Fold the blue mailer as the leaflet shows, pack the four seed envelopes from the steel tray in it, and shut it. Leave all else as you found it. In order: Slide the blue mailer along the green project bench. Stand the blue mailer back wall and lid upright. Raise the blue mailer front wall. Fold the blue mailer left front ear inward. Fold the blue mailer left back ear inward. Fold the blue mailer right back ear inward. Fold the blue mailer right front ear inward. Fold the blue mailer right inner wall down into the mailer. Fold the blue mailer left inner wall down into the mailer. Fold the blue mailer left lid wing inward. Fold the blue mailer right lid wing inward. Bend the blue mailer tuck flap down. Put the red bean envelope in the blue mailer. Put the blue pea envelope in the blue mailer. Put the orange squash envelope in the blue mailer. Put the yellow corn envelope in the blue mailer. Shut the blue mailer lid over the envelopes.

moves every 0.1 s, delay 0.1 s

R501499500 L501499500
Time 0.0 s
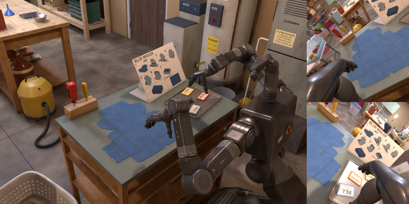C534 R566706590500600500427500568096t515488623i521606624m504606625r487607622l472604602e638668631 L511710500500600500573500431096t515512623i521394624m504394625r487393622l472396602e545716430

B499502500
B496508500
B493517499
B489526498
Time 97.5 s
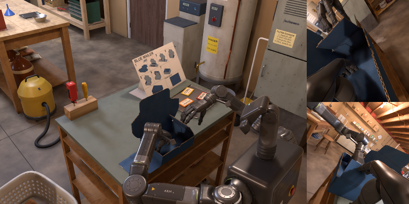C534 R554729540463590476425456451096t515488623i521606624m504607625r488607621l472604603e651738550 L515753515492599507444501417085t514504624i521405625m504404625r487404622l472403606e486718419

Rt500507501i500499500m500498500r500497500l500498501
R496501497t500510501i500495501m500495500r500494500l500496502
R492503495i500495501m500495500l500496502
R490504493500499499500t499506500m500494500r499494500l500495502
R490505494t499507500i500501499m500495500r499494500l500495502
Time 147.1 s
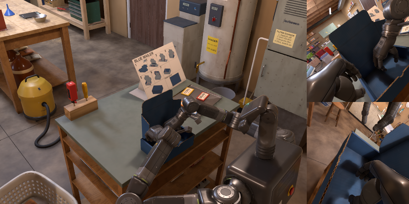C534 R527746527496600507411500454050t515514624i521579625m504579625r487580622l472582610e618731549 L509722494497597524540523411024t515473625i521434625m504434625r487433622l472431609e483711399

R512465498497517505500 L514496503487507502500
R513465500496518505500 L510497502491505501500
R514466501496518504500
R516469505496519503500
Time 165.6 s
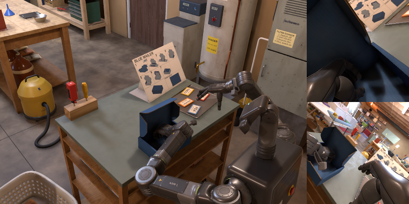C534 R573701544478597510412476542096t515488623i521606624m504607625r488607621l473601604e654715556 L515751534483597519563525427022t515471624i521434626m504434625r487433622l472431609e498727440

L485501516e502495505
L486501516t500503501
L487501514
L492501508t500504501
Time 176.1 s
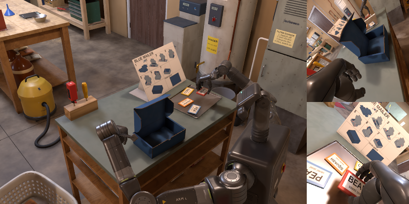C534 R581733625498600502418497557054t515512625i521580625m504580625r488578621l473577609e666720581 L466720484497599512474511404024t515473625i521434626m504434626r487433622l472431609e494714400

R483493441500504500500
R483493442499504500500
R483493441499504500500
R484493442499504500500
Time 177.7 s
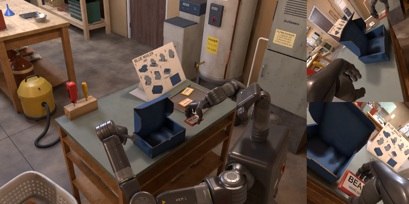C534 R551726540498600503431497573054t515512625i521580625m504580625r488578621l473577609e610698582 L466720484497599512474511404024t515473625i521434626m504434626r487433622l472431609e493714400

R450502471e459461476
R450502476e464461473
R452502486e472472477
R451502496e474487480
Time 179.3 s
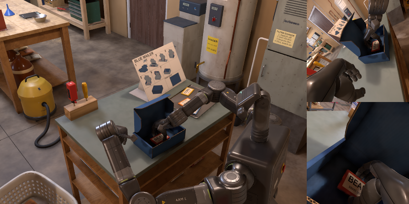C534 R510751532498600502431497573054t515512625i521580625m504580625r488578621l473577609e586698568 L466720484497599512474511404024t515473625i521434626m504434626r487433622l472431609e494714400

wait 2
Rt500507500i500498500m500497500
Rt501500500i500499500m500499500r500499500
Rt500499500i500501500m500501500r500501500l500501500
Rt500499500i500502500m500502500r500502500l500502500
Rt500498500i500503500m500503500r500503500l500503500
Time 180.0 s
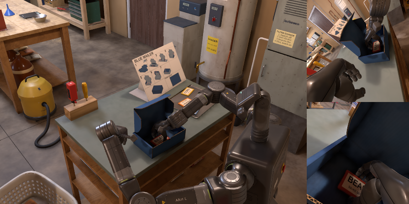C534 R511752532498600502431497573058t515509625i521582625m504582626r487579621l473578609e586698568 L466720484497599512474511404024t515473625i521434626m504434626r487433622l472431609e494714400

Rt500497500i500503500m500503500r500504500l500504500
Rt500493500i500508500m500508500r500511500l500512500
R501499500t500488500i500513500m500513500r500515500l500518497
Rt500485500i500512501m500516500r500515500l500517495
Ri500511500r500511500
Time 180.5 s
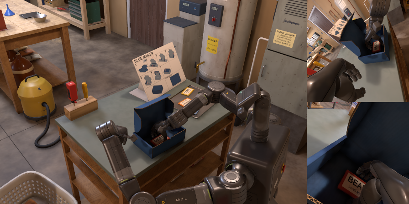C534 R511752532498600502431497573079t515500625i521593626m504593626r487593622l472594607e586698568 L466720484497599512474511404024t515473625i521434626m504434626r487433622l472431609e494714400

Rt500496500r500507500
hold
hold
hold
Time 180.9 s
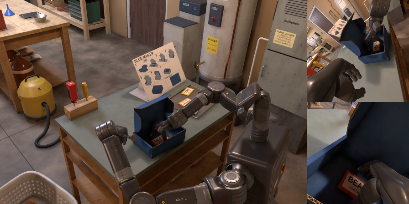C534 R511752532498600502431497573093t515493625i521602625m504601626r487602622l472601604e586698568 L466720484497599512474511404024t515473625i521434626m504434626r487433622l472431609e494714400

R501492500
R501480500
R502466500
R503458499
R505455498e503477498
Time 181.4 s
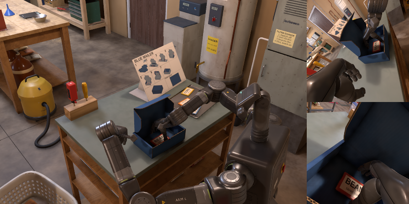C534 R511744532498600502431497573094t515493624i521602625m504601626r487602622l472601604e587693568 L466720484497599512474511404024t515473625i521434626m504434626r487433622l472431609e494714400

R509456496e504474497
R519462493e508477500
R533473489
R546485488
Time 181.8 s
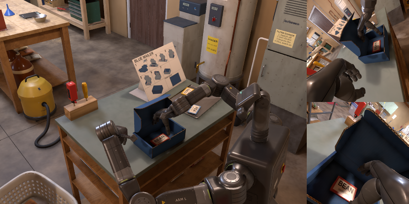C534 R515728530498600502431497573094t515493624i521602625m504601626r487602622l472601604e590685568 L466720483497599512474511404024t515473625i521434626m504434626r487433622l472431609e494714400

R554491490e525487513
R557495499e534483516
R556496512e543489519
R554497523e550499523
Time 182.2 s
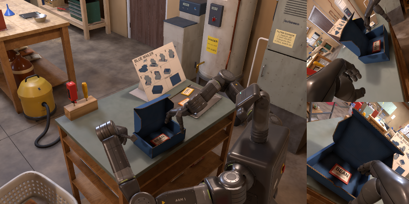C534 R535725528497600503431496572094t515493624i521602625m504601626r487602622l472601604e602680574 L466720484497599512474511404024t515473625i521434626m504434626r487433622l472431609e493714400

R553498530e558505524
R550499534499499499500
R545500538500498499500
R534502544500496499500
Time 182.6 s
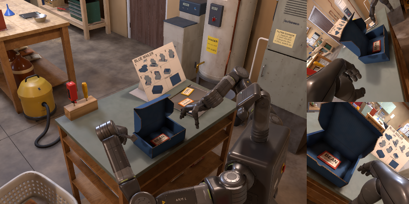C534 R556725541498600502430497572094t515493624i521602625m504601626r487602622l472601604e626684583 L466720484497599512474511404024t515473625i521434626m504434626r487433622l472431609e493714400

R522504551500493499500
R514506556500491500500
R509507559500490500500
R508507559500490500500
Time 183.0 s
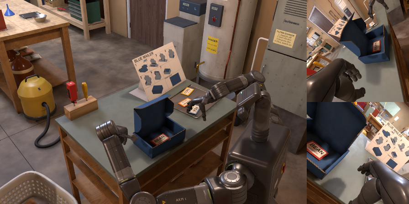C534 R562727559498600502424497565094t515493624i521602625m504601626r487602622l472601604e650694585 L466720484497599512474511404024t515473625i521434626m504434626r487433622l472431609e493714400

R508507560500490500500
R508507559501490501500
R508507559501490501500
R507509556501490500500
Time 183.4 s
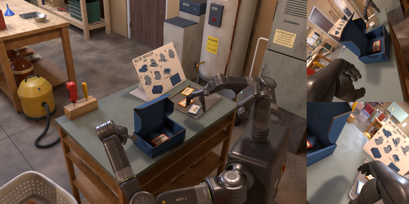C534 R564730582498600501416498554094t515493624i521602625m504601626r487602622l472601604e663700583 L466720484497599512474511404024t515473625i521434626m504434626r487433622l472431609e493714400

R506512549501491500500
R504519537501494500500
R503526521500497501500
R502524507
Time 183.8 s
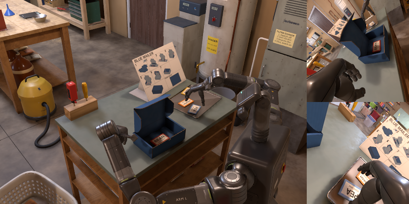C534 R565736600498600501411498546094t515493624i521602625m504601626r487602622l472601604e666703582 L466720484497599512474511404024t515473625i521434626m504434626r487433622l472431609e493714400

R501514501
R501503499501500500500
hold
hold
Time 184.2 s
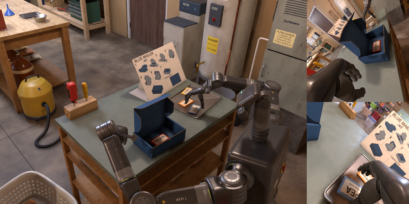C534 R566741601498600501411497545094t515493624i521602625m504601626r487602622l472601604e667704582 L466720484497599512474511404024t515473625i521434626m504434626r487433622l472431609e493714400

hold
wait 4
R499508497t500505500i500494500m500495500r500495500l500496502
R498518496t500511500i500489500m500490500r500489500l500491504
R498524495t500511500i500489500m500489500r500488500l500490504
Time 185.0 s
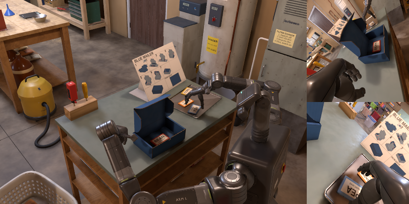C534 R565744600498600501411498545082t515498625i521595626m504596626r487596622l472597606e666704582 L466720484497599512474511404024t515473625i521434626m504434626r487433622l472431609e493714400

R498521496t500510500i500490500m500489500r500488500l500490503
R499516497t500510500i500489500m500488500r500488500l500490501
R500513498t500511500i500490500m500488500r500488500l500487500
R500509499t500510500i500489500m500488500r500488500l500489500
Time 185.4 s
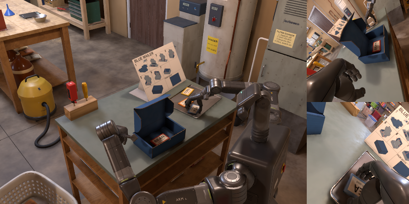C534 R565751600498600501411497545056t515511625i521581626m504582626r487581622l472582609e666706582 L466720484497599512474511404024t515473625i521434626m504434626r487433622l472431609e493714400

R501506499t500498500i500500499m500499500r500495500l500496500
Rt500503499i500500499m500500499r500499500
Rt500509499i500498499
Rt501511499i500495500m500498499l500501500
hold
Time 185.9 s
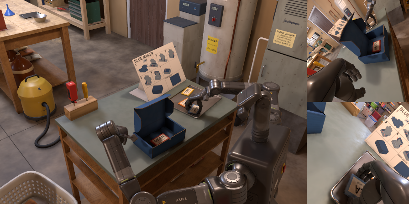C534 R564752600498600501411497545055t515510624i521580625m504580625r487579622l472578609e666706582 L466720484497599512474511404024t515473625i521434626m504434626r487433622l472431609e493714401

Rt501513500i500493500m500495500l500498500
hold
Rt501513499
Rl500499500
hold
R501504499
R501499499
R501492499e501495500
R501482499
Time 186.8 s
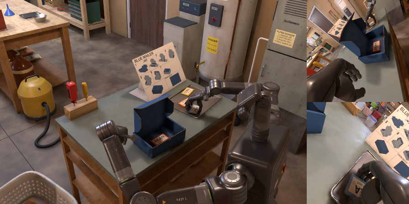C534 R564751599498600501411498545054t515511624i521579625m504580626r487579622l472575609e666705582 L466720484497599512474511404024t515473625i521434626m504434626r487433622l472431609e493714401

R501470499
R501460499
R501456499
R500467499
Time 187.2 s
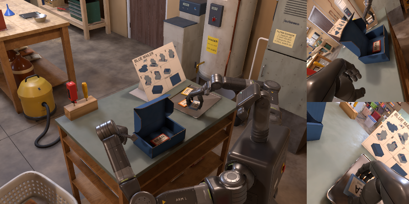C534 R565738600497600501411497545054t515511624i521579625m504580626r487578622l472575609e666703582 L466719484497599512474511404024t515473625i521434626m504434626r487433622l472431609e493714400

hold
hold
hold
hold
hold
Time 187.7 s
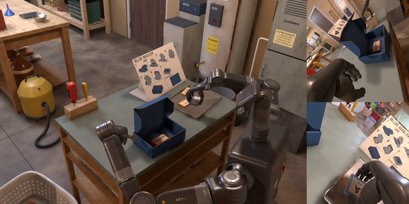C534 R564735600498600501411497545054t515511624i521579625m504580626r487578622l472575609e665702582 L466720484497599512474511404024t515473625i521434626m504434626r487433622l472431609e493714400

R497495478500504500500
R494492456500507500500
R491488441501509500500
R491488440501510500500e478488506
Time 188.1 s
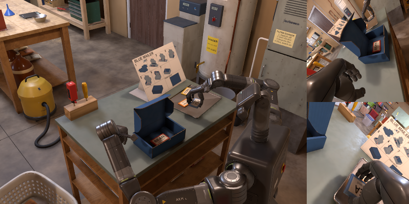C534 R563733587498600501414497552054t515511624i521579625m504580626r487578622l472575609e662701583 L466720484497599512474511404024t515473625i521434626m504434626r487433622l472431609e493714400

R491488440500510500500
R491490440499510500500
R492490441499510500500
R491490442500510500500
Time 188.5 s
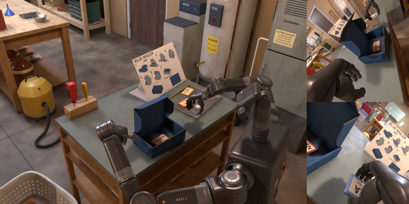C534 R560729564497600502422497563054t515511624i521579625m504580626r487578622l472575609e649696586 L466720484497599512474511404024t515473625i521434626m504434626r487433622l472431609e494714400

R490489442500510499500e441474500
R486490444500509499500
R477493451500507499500
R466497457500504500500
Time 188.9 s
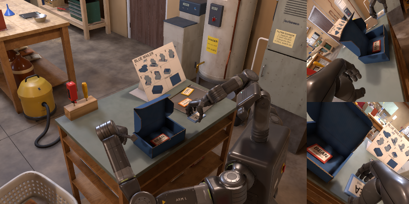C534 R555726543498600503430497571054t515511624i521579625m504580626r487578622l472575609e626686584 L466720484497599512474511404024t515473625i521434626m504434626r487433622l472431609e493714400

R457500462
R453502466
R451502471e447495476
R451502477e454497475
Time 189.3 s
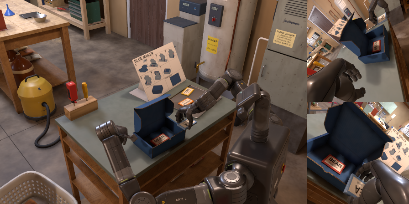C534 R537726530499600503431497572054t515511624i521579625m504580626r487578622l472575609e602683575 L466720484497599512474511404024t515473625i521434626m504434626r487433622l472431609e493714400

R452503487e464498478
R453504496
R456507504
R459509507
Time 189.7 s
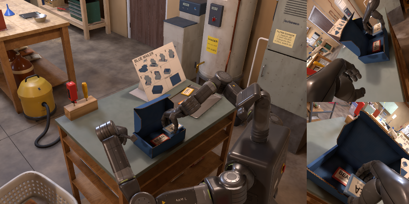C534 R519728526499600502431498572054t515511624i521579625m504580626r487578622l472575609e589684567 L466720483497599512474511404024t515473625i521434626m504434626r487433622l472431609e494714400

R470517508
R481524508
R491530508
R496531508
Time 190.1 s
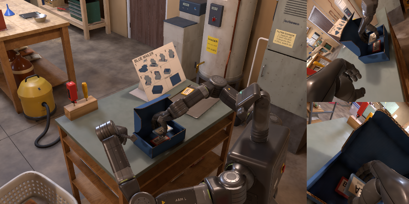C534 R509737528499600502431497572054t515511624i521579625m504580626r487578622l472575609e585689565 L466720484497599512474511404024t515473625i521434626m504434626r487433622l472431609e494714400

R498528505t500513499m501495499e498515502
R500523503e499509501
R501519501
R501515501
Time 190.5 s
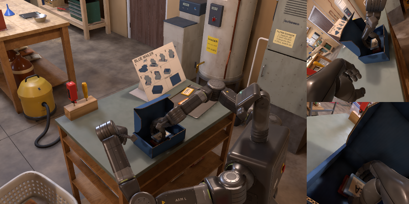C534 R508747530498600502431497572054t515511624i521579625m504580626r487578622l472575609e585694565 L466720484497599512474511404024t515473625i521434626m504434626r487433622l472431609e494714400

R502509500
hold
hold
hold
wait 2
